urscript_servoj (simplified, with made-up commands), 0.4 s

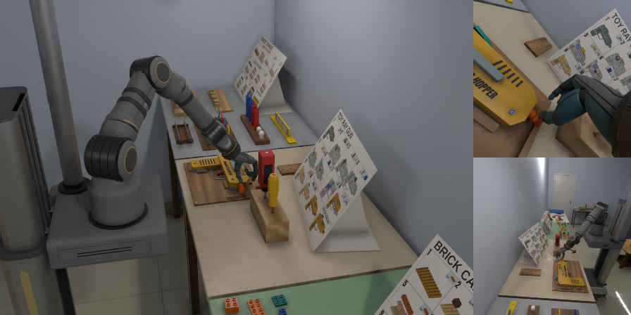R joints -62 52 -21 98 -57 16 105, 463 309 60, 1 -2 -100, 100 2 1, 17, tips 13 19 104, 13 61 105, 5 36 62. Torso joints 583. Base. Camera 146 -1109 901, 17 87 -46, 98 -20 -1
servoj([-1.0865, 0.9015, -0.3614, 1.7024, -0.9995, 0.2721, 1.8265])
rq_move(202)
set_thumb([0.013, 0.019, 0.104])
set_index([0.013, 0.061, 0.105])
set_middle([0.005, 0.036, 0.062])
set_torso([0.583])
set_base([0.000, 0.000, 0.0000])

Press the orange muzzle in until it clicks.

servoj([-1.0847, 0.9131, -0.3627, 1.6934, -0.9991, 0.2673, 1.8282])
rq_move(200)
set_index([0.013, 0.060, 0.105])
set_middle([0.005, 0.037, 0.062])
